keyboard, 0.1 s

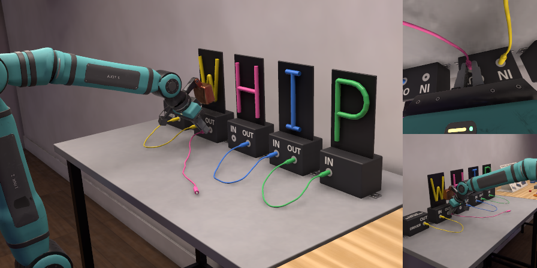R -23 527 1706, 50 79 34, -57 1 82, 11. Camera 579, -2 30 95, 100 6 0

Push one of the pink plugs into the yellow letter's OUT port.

> d3 w2 x10
